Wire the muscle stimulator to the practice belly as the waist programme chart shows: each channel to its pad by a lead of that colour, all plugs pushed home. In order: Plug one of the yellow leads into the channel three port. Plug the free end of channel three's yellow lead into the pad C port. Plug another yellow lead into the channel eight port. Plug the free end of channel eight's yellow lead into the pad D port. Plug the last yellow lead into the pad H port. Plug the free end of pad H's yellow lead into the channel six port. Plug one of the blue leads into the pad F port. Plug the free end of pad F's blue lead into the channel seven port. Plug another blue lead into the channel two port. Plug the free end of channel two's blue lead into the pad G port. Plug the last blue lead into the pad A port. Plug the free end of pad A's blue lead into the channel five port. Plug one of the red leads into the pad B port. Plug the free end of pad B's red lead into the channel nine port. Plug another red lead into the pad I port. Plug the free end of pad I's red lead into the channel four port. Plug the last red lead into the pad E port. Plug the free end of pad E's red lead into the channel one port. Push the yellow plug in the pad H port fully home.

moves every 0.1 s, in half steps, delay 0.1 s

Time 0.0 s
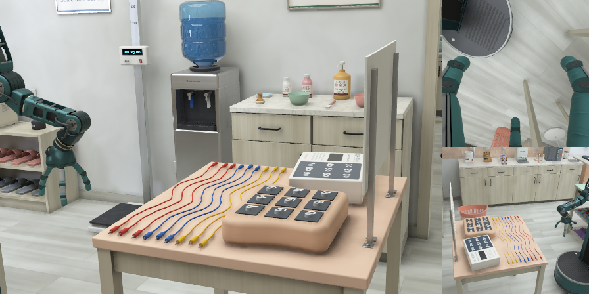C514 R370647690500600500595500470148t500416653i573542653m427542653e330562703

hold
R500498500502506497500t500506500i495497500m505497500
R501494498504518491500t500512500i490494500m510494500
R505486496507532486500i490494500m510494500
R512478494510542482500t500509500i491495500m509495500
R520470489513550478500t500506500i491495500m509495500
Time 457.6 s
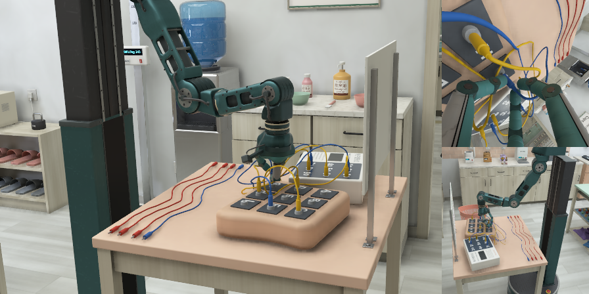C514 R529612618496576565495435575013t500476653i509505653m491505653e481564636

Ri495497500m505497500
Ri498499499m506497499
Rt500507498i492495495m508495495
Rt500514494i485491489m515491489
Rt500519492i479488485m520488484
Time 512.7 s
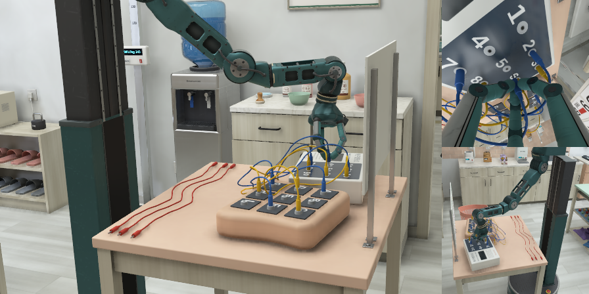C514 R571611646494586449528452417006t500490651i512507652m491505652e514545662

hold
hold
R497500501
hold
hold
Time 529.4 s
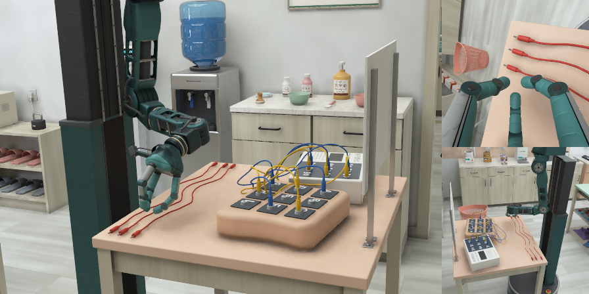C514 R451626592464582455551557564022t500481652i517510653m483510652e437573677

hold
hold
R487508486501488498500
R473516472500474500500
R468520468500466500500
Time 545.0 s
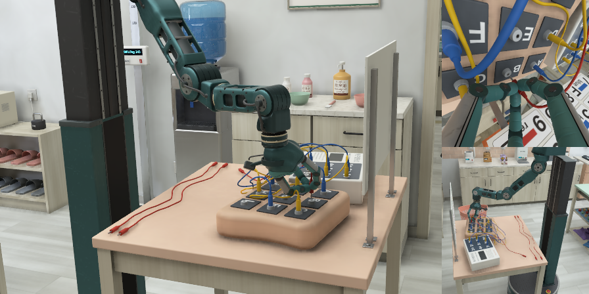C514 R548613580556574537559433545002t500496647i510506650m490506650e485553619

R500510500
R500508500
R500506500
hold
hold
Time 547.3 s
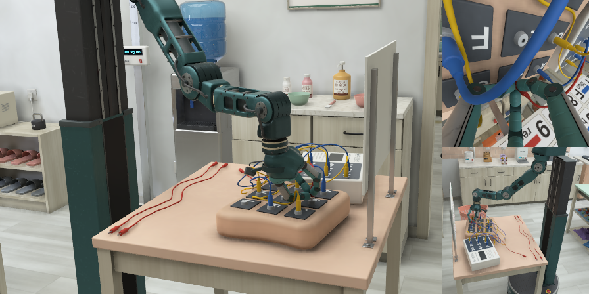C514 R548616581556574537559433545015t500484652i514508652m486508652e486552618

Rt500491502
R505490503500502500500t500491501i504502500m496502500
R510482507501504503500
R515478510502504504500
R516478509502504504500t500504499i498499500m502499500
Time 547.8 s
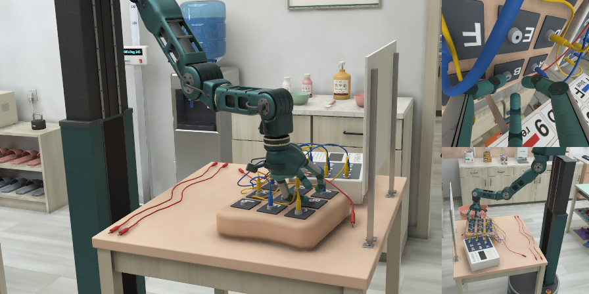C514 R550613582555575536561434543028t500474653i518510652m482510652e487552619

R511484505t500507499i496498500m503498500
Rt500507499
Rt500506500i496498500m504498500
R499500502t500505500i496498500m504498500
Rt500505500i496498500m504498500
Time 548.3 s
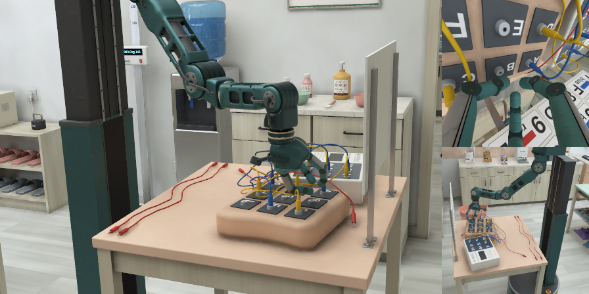C514 R551611583555575536562434542016t500483653i513508652m486508652e487551619

Rt500505500i496498500m504498500
Rt500505500i496498500m504498500
Rt500505500i496498500m504498500
Rt500505500i496497500m504498500
Rt500505500i496497500m504498500
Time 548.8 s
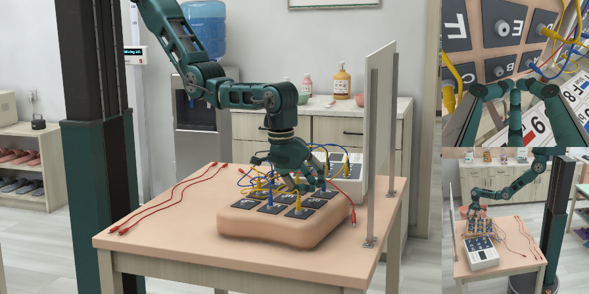C514 R551611583555575536562434542002t500490653i508505653m491505652e487552619

Rt500505500i496498500m504498500
Rt500503499i497498499m503498499
Rt500505498i493496497m506497497
Rt500506497i493496496m506496496
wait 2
R488476492t500504498i495497497m505497498
R479450488499498502500t500499499i500500498m500500499
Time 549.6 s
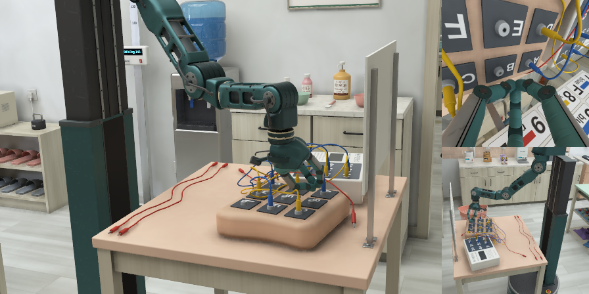C514 R550610582555575536562434542000t500493653i507504653m493504653e487552619

R478438497485488504500t500493499i506503499m495503499
R482440512470476508500t500491499i508505499m492504499
R489448526459468510500m493504500
R497458532453464511500
R507468536452462513500
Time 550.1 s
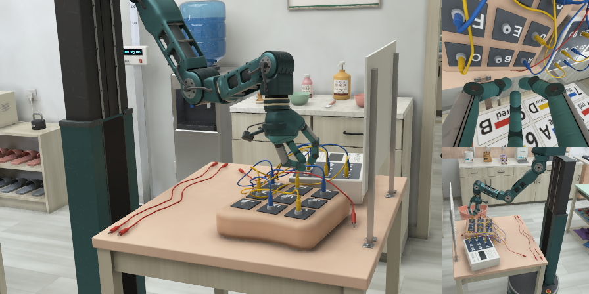C514 R546595585543587523555455570016t500483652i514508652m486508652e486558628

R513474538454462514500
R519482540452464513500
R522488542452464513500
R525494544453464511500
R527498545453464511500
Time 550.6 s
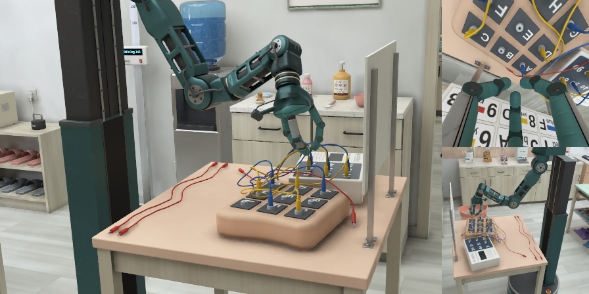C514 R550591595528596494529497596017t500483652i515509652m485509652e486563643

R527504545453464511500
R527508545452464513500
R528512544453464511500
R528516541453464511500
R526524540453464511500
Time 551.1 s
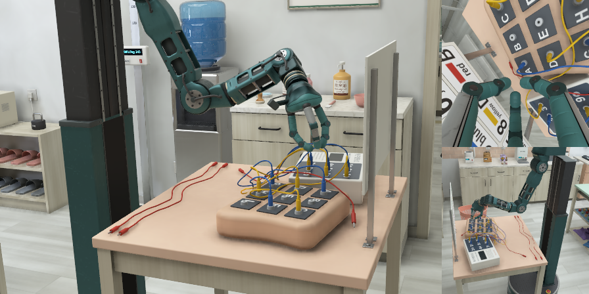C514 R557593605525589462495541591017t500483652i515509652m485509652e480568657

R525534537453464511500
R527550528459468510500
R527562517465474508500
R523568502477482506500
R517564493486488503500
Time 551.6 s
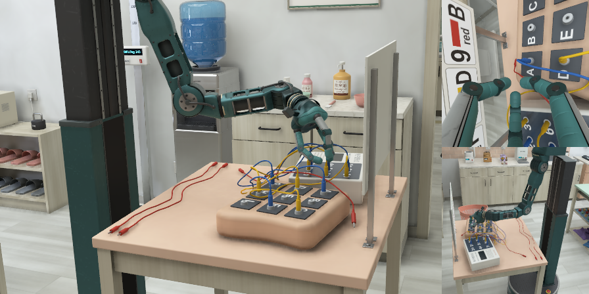C514 R564606611530574440469567568017t500483652i515509652m485509652e476570662

R510540492493494500500
hold
hold
hold
hold
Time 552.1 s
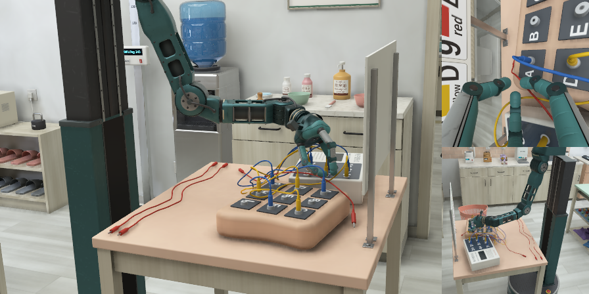C514 R566611610532573439467569564017t500483652i515509652m485509652e477570661

hold
R499514497
R501526496
R502528497
R502524497
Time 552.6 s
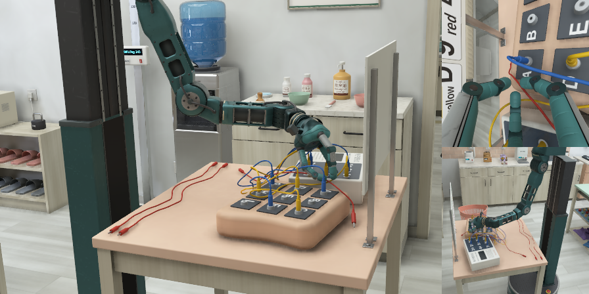C514 R566615609531573439467569565017t500483652i515509652m485509652e478570661

R501520498
R501516498
R501510498
Rt500502500i498499500m502499500
R500502500t500504500i496498500m504498500
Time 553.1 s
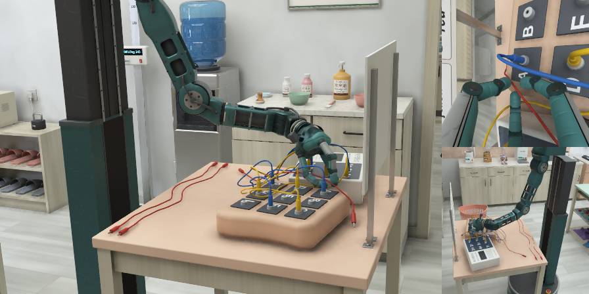C514 R566619609532573439467569565017t500483652i515509652m485508652e479569661

Rt500504500
Rt500504500i496498500m504497500
Rt500504500i496498500m504497500
Rt500504500i496498500m504497500
Rt500504500i496497500m505497500
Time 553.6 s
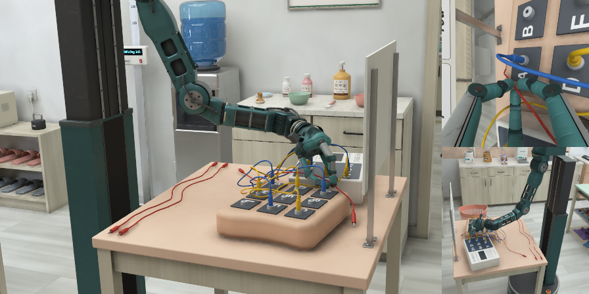C514 R566619609532573439467569565004t500490652i509505653m491505653e479569661

Rt500505500i495497500m505497500
Rt500505500i495497500m506497500
Rt500506500i494497499m507496499
Rt500507499i492496498m503498498
Rt500504498i494497497m507496496
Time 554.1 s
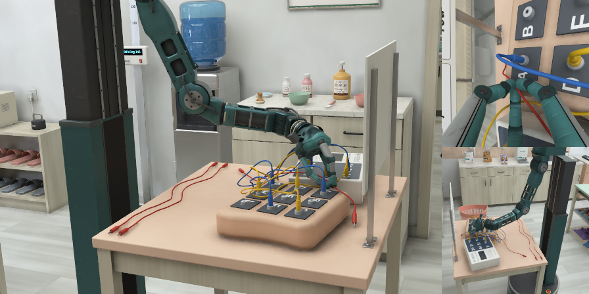C514 R566619609532573439467569565001t500493655i508505655m492505656e479569661

Rt500510495i487492493m514492492
Rt500514492i481489488m521488488
Rt500517490i478487485m524486484
hold
Rm523487485
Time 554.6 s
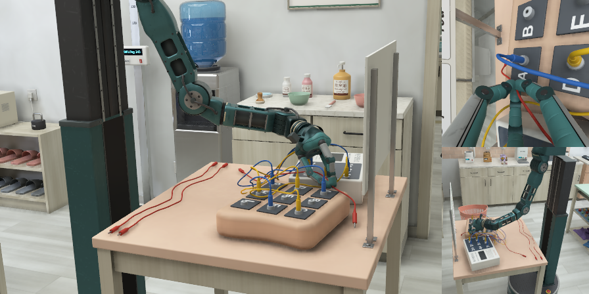C514 R566619609532573439467569565000t500493654i506503654m493504655e479569661

R500494500
R500486500
R500478500
R500470500
R499462502
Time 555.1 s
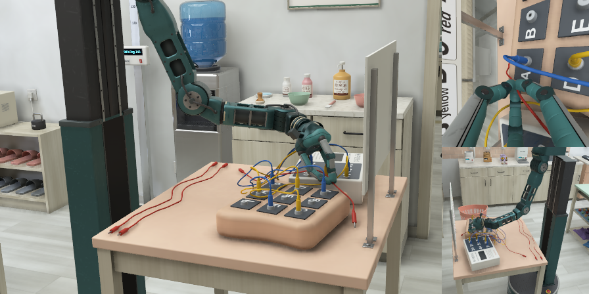C514 R566614609532573439467569565000t500493654i506503654m493504655e478570661

R499458502
R500472500
hold
hold
hold
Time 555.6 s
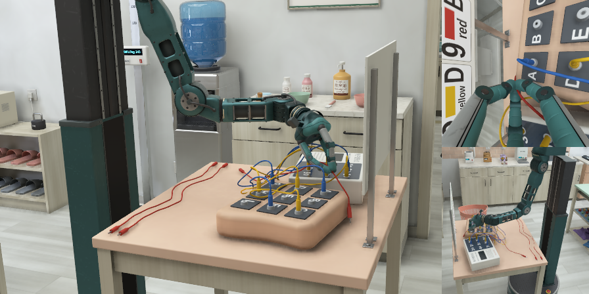C514 R566609609532573439467569565000t500493654i506503654m493504655e477570661

R501470498
R502440497500498500500
R501424498
R500424500
R500422500500504500500
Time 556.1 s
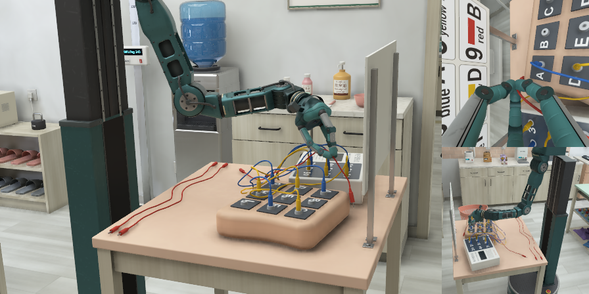C514 R566595608532573439466569564000t500493654i506503654m493504655e476570661

R497424501500506500500
R492424502499508502500
R485424504499510502500
R478426507500514500500
R473430508500516500500
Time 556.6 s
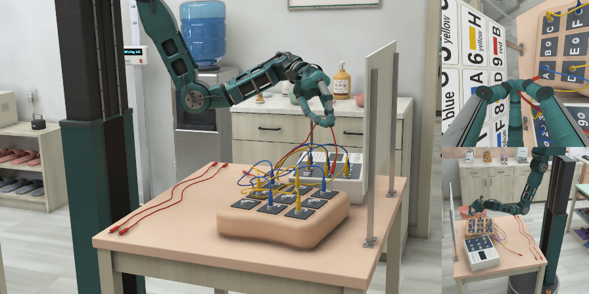C514 R563575609527573437471569567000t500493654i506503654m493504655e481568661

R465434508500518500500
R457438509500520500500
R454444510500520500500
R457452509500518500500
R472470505500512500500
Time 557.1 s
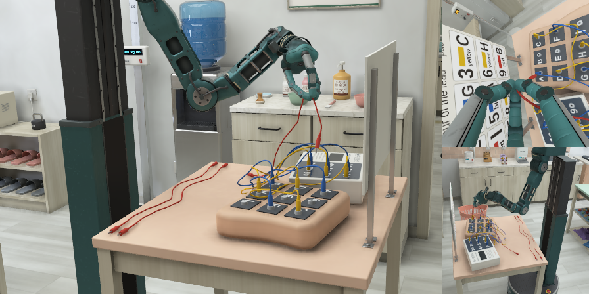C514 R552559612517573433483569571000t500493654i506503654m493504655e485567663

hold
hold
hold
R500500500
hold
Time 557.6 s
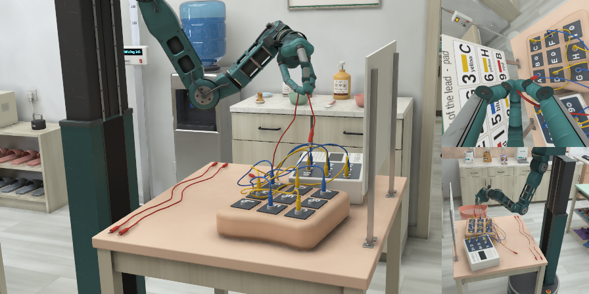C514 R551558612515573433485569571000t500493654i506503654m493504655e486566663

hold
hold
hold
hold
hold
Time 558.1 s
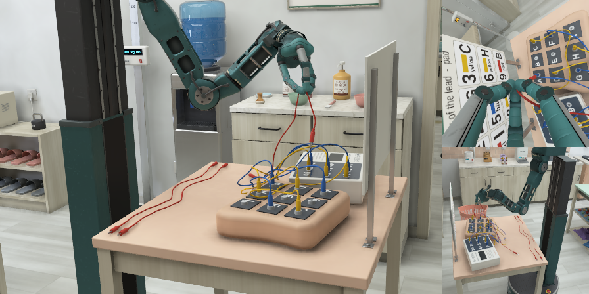C514 R551558612515573433485569571000t500493654i506503654m493504655e486566663

R467496509499508502500
R434492518496514502500
R414494518494518501500
R408498514494522501500
R404506504494524501500
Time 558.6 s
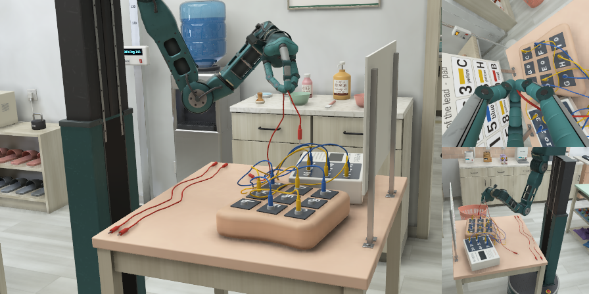C514 R534556615506570429493571570000t500493654i506503654m493504655e478570665

R405514493494524501500
R408522482494524501500
R411528474494522501500
R412532468494520501500
R415536465493520500500
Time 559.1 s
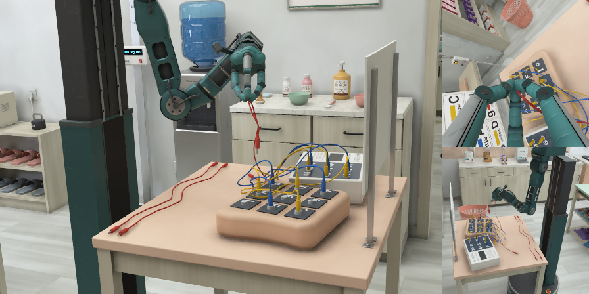C514 R510562610492567426506574567000t500493654i506503654m493504655e461574664

R419540466494518498500
R425546465495516497500
R429552463496514499500
R433556460496514502500
R438560459498512503500
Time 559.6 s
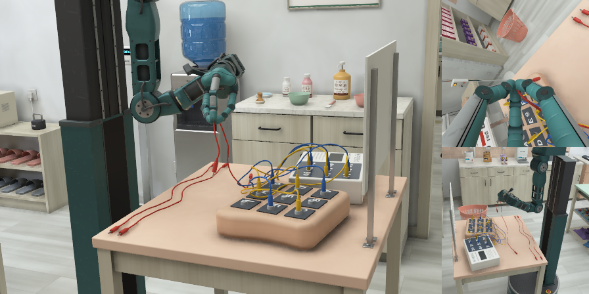C514 R489575600482564425516577561000t500493654i506503654m493504655e442574665

R444564461500510507500
R455562466500508510500
R465558473500508510500
R473554479502506508500
R480554484503504507500
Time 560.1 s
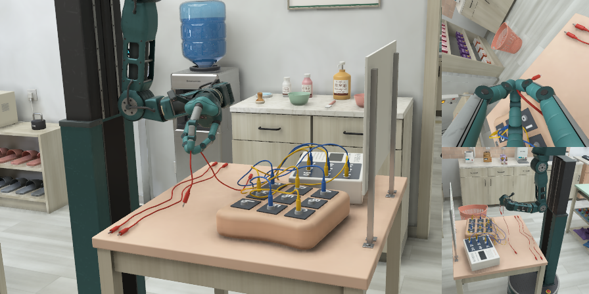C514 R478591591471562427515578561000t500493654i506503654m493504655e436573669

R484554491501502506500
R487556498501502503500
R493556510499500497500
R499556519497500493500
R505554525496500492500
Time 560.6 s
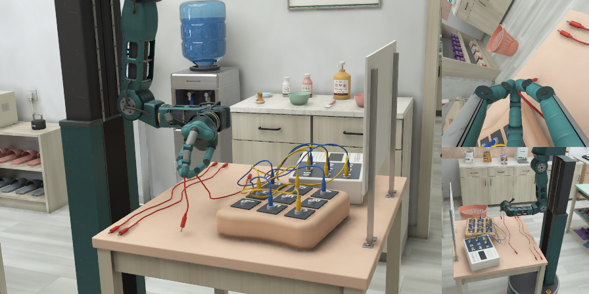C514 R475606592470562427516578560000t500493654i506503654m493504655e435573669

R508552530496500492500
R510550534498500492500
R514546536500502493500
R515544537501504496500
R514544539501506498500
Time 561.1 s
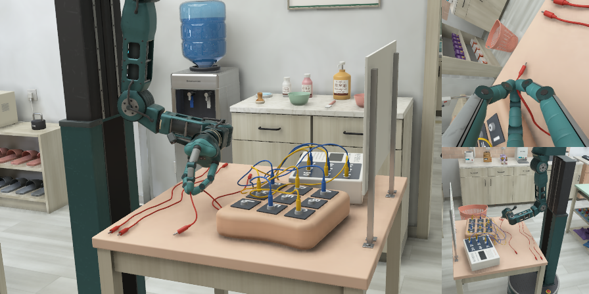C514 R478619601473561426521579558000t500493654i506503654m493504655e437574666

R513544541
R515540542502500501500
R515540542502490501500
R515538545502482501500
R514536546502476501500
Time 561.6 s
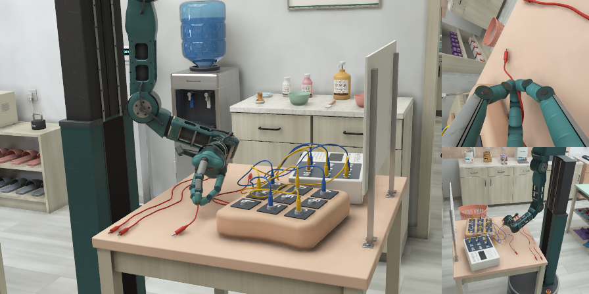C514 R482630612477561424518579558000t500493654i506503654m493504655e442574663

R512534542503474499500
R507522525503482499500
R503508509
hold
R500500500
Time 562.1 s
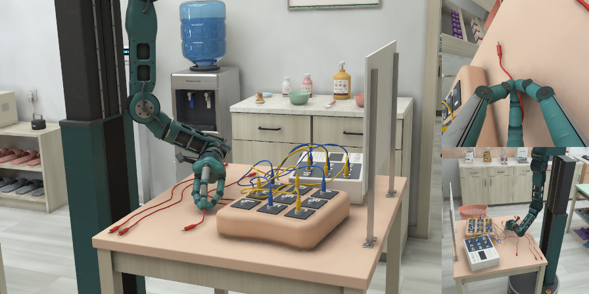C514 R484634618487562422510579561000t500494654i506503654m493504655e441574662

hold
hold
hold
hold
hold
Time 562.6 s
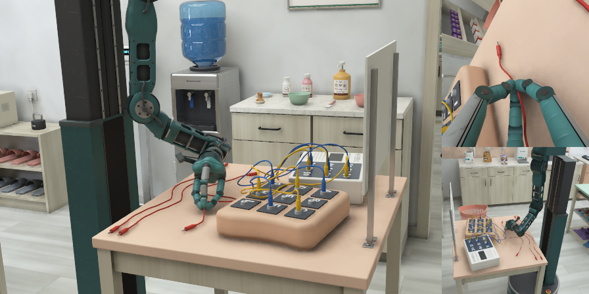C514 R484634618486562423510579561000t500494654i506503654m493504655e441574662

hold
hold
Rt500516491i481489486m522487485
Rt500507494i489494491m513493490
Rt500495498i503501497m499501496
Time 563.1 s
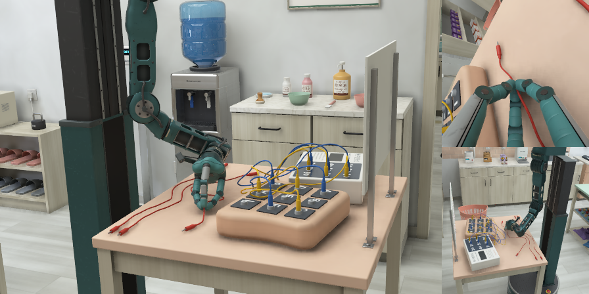C514 R484634618486562423510579561000t500493654i506503654m493504655e441574662

Rt500488499i510506499m491505498
Rt500487500i511507499m490506498
Ri511506500m490506500
Rt500497500i505503500m496503500
Ri501501500
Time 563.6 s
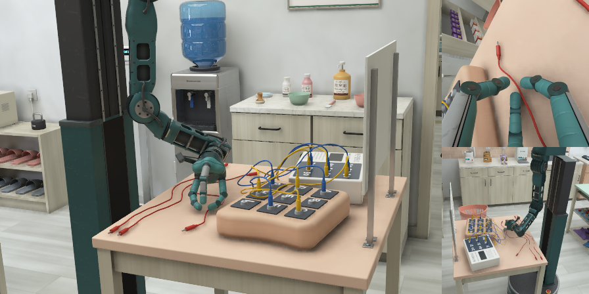C514 R484634618486562423510579561023t500480652i518510652m483510652e441574662

R501492498m501499500
R501472498
R500452490500506500500
R501448471501522498500
R501458452501536498500
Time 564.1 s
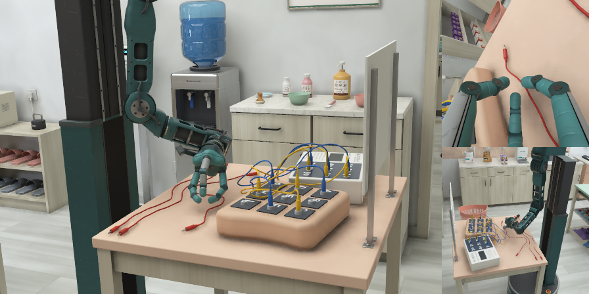C514 R484626615481563424515578561022t500481652i517510652m484509652e439574662

R504478442503544499500
R503498439503546499500
R503514446501542498500
R501518460500532500500
R500512478500516500500
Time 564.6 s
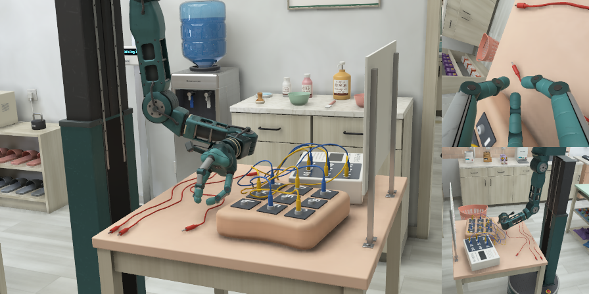C514 R484626602456564437537576553022t500481652i517510652m484509652e457574662

hold
hold
hold
hold
R485510473500508500500
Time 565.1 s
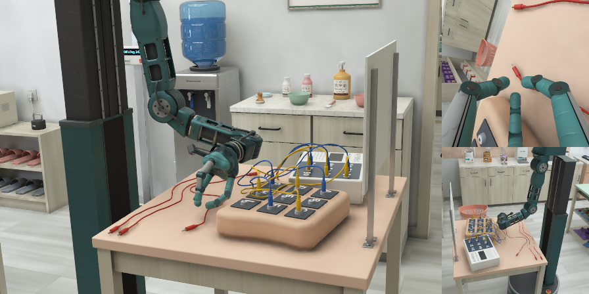C514 R483626601455565438538576552022t500481652i517510652m484509652e458574661

R469522449500516500500
R466534444500518500500
R471540453500516500500
R485534473
R494522491
